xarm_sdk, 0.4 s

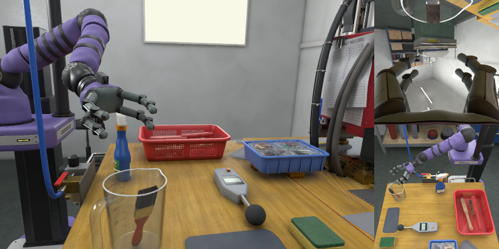R 593 465 259, 80 53 -28, -54 84 1, 84, tips 18 -50 146, 18 50 147, -18 50 147, -18 -50 147. Camera 1083 500 359, -96 16 -22, 15 99 2
arm.set_servo_cartesian([592.9, 465.4, 258.7, 177.1, 73.9, -149.8])
arm.set_gripper_position(567)
arm.move_thumb(18.5, -50.0, 146.5)
arm.move_index(18.4, 50.1, 146.8)
arm.move_middle(-18.4, 49.6, 146.9)
arm.move_ring(-18.4, -49.6, 146.6)

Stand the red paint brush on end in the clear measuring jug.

arm.set_servo_cartesian([582.6, 459.5, 269.8, 177.2, 73.9, -149.7])
arm.set_gripper_position(574)
arm.move_thumb(18.5, -50.2, 146.4)
arm.move_index(18.4, 50.9, 146.6)
arm.move_middle(-18.4, 50.2, 146.8)
arm.move_ring(-18.4, -50.3, 146.6)
